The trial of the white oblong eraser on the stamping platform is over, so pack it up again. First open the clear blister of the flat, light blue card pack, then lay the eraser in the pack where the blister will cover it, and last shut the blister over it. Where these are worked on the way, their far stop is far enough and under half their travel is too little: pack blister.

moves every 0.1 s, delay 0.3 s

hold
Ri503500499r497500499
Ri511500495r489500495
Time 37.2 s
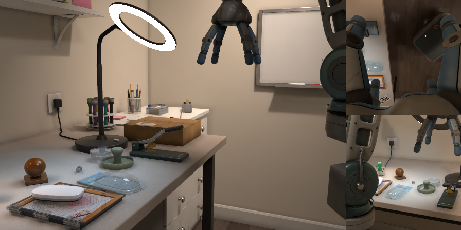C509 R540499498500600500537500407160t500407658i593500658m500593658r407500658e585442445

Ri518500490r482500490
Ri521500487r479500487
hold
Ri513500491r487500491
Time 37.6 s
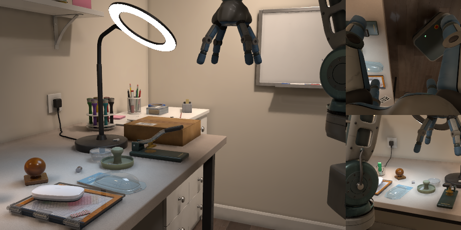C509 R540499498500600500537500407160t500407658i598500655m500593658r402500655e585442445

Ri508500494r492500494
Ri507500494r493500494
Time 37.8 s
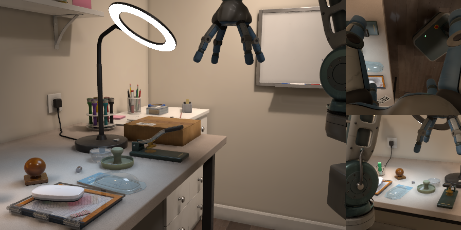C509 R540499498500600500537500407160t500407658i608500650m500593658r392500650e585442445

Rt500501500i505500496m500499500r495500496
R495505491499502500500t500512500m500488500
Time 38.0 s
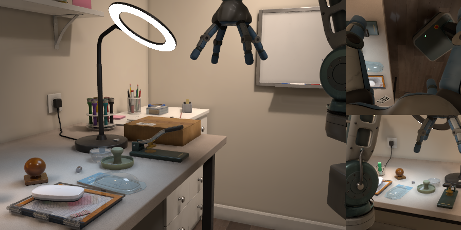C509 R540499498500600500537500407160t500407658i616500644m500593658r384500644e585442445

R488512476497505500500e506500499
R482518465496508499500t500511500m500489500e508501498
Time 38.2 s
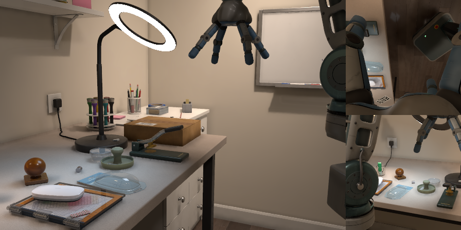C509 R540499498500600500537500407160t500407658i622500640m500593658r378500640e585442445

R479523460495510499500t500510499m500490499e504500493
R477526458495510499500t500511500m500489500
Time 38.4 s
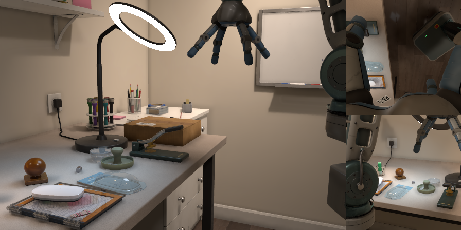C509 R539499497500600499536499407160t500410658i624500638m500591658r376500638e585442445

R475526458496510499500t500511500m500489500
R476525459497510499500t500512500m500489500
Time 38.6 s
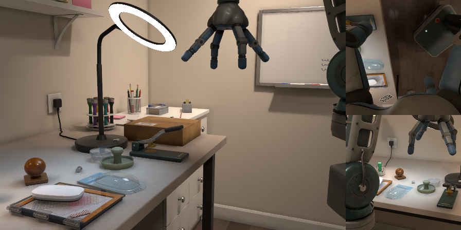C509 R535503489501600497530497405144t500419658i624500638m500582658r376500638e587443445

R477525460497511499500t500511500m500489500
R475525462497511499500t500511500m500489500
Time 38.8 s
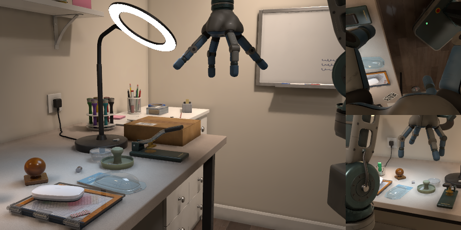C509 R529510478501600492521492403128t500427658i624500638m500574658r376500638e585442441

R474524464497510499500t500512500m500489500
R473524467498510499500t500512500m500489500
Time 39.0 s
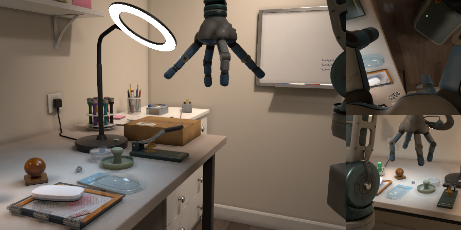C509 R524515469502599490513490401115t500434658i624500638m500568658r376500638e583442439

R472525470499511499500t500512500m500489500
R470527474500511499500t500505500m500488500
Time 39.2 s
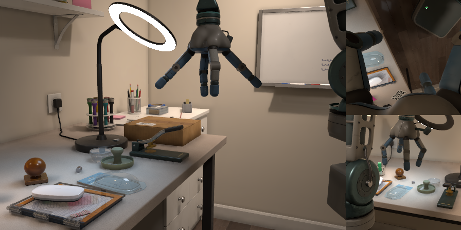C509 R518521461502599488504488401102t500440658i624500638m500562658r376500638e579442438

R468527478500511499500t500505500m500495500
R465527483501512499500t500502500m500494500
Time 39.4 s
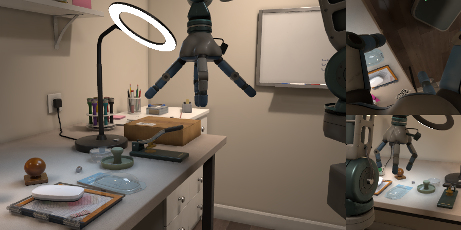C509 R514525455502599487498487401092t500446658i624500638m500557658r376500638e576442438

R463526489502512499500t500507498i499500501m500492498r501500501
R461526496503512499500t500502499i499500500m500497499
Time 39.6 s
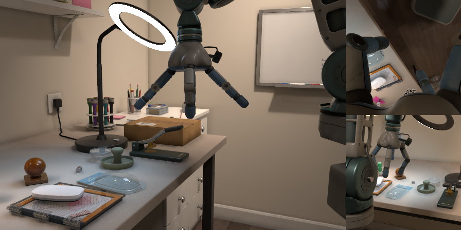C509 R506532448502599486488487402078t500452658i624500638m500549658r376500638e566444437

R459526504503512500500t500499500r501500500
R458525511503511500500t500497501r500500499
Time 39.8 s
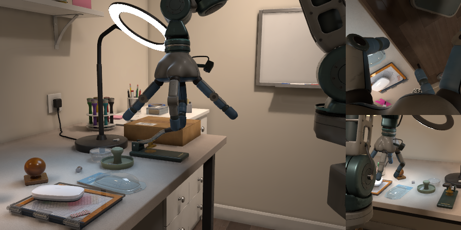C509 R500536445502599487481487403075t500454658i624500638m500548658r376500638e562445436

R458523518504511500500i501500499r499500499e462525506
R458522522505511501500i500500501
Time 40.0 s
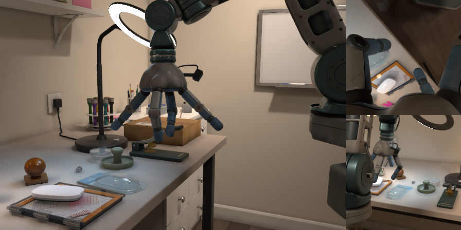C509 R489544444502599489470490405068t500457657i623500639m500544657r376500638e549450436

R459522524505510501500
R461519523505509501500i500500501
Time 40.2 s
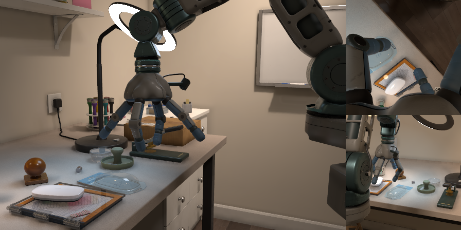C509 R482548446502599490464491407071t500455657i623500638m500545657r377500639e544452436

R466516522506508502500
R479510517505506502500
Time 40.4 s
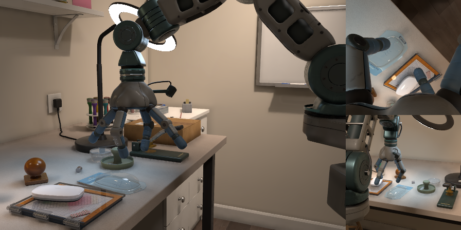C509 R471554452502600493454495411071t500454657i624500638m500545657r375500637e531462438

R491504508
hold
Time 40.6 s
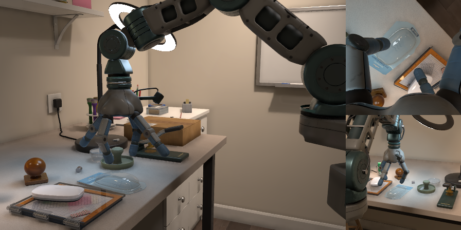C509 R465557455502600496450497414071t500454657i624500639m500545657r375500638e528465439

hold
hold
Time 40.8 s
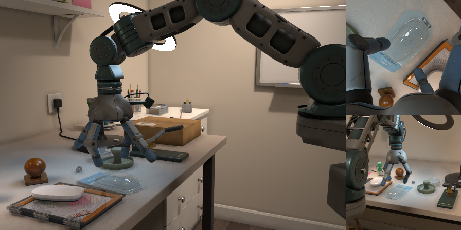C509 R459560459501600499445500416071t500454657i624500638m500545657r375500638e523470439

hold
hold
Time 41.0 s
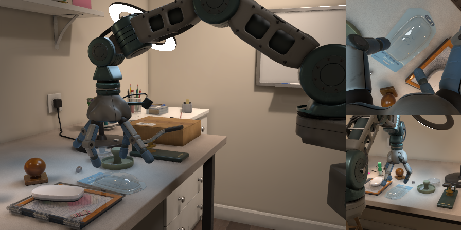C509 R459560460500600500445500416071t500454657i624500638m500545657r375500638e523469438

R500499501
hold
hold
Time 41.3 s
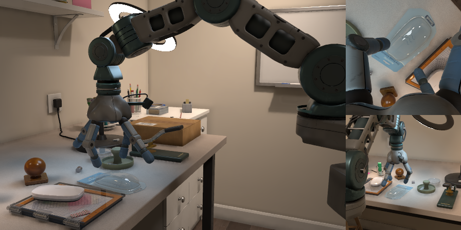C509 R459560460500600500445500416071t500454657i624500638m500545657r375500638e523469438

hold
R500509501498499497500t500501500m500499500r501500501
R500518502497498495500i499500501r502500502
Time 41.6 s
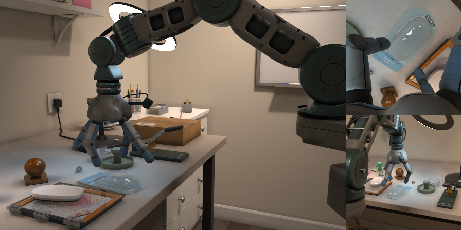C509 R459560460500600500445500416071t500454657i624500638m500545657r375500638e523469439

R499523502497498496500i500500499m500501501r501500500
R499520501499499498500t500501500i499500500m500499500r501500501
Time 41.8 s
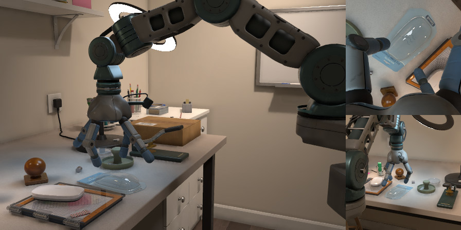C509 R459560460500600500445500416071t500454657i624500638m500545657r375500638e523469439

R500517501500500499500i501500499m500501500r499500499
R500515499t500501500i500500501m500498500r501500500
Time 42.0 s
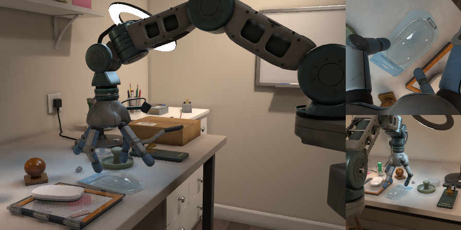C509 R459565460505600497447500415070t500455657i623500639m500544657r376500639e520473440

R500510499t500501500r501500501
R500503500i497500503r502500502
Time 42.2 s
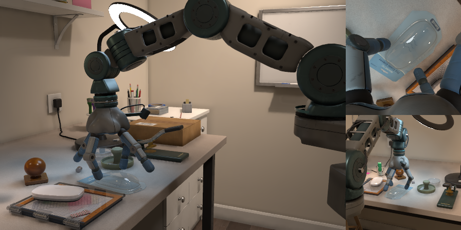C509 R459570461506600496447500415070t500456657i623500638m500545657r377500639e518477440

Ri501500499r499500499
Rt500505500i501500499m500495500
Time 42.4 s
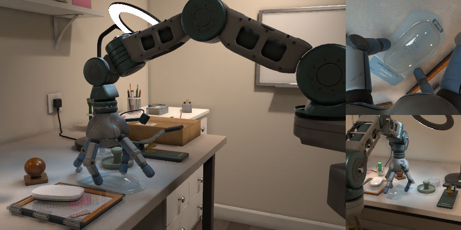C509 R459572461506600496447500415069t500456657i623500639m500544657r377500639e517478440

hold
Rt500505500
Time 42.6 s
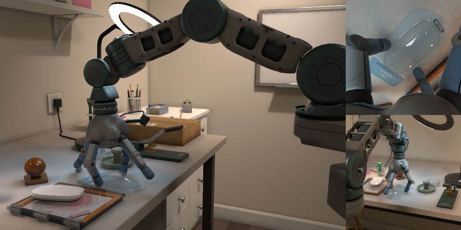C509 R459572461506600496447500415068t500456657i622500640m500543657r377500640e517479440

Rt500505500m500495500
Rt500501500i499500500m500499500
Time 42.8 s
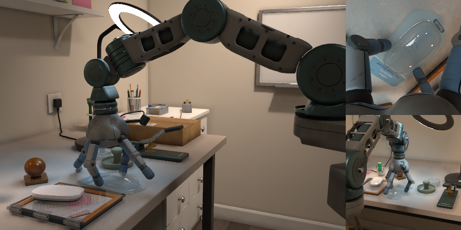C509 R459572461506600496447500415061t500460657i624500639m500540657r376500639e517478440

Ri498500502r501500501
R500499500500500501500
R501496499502500504500i498500502
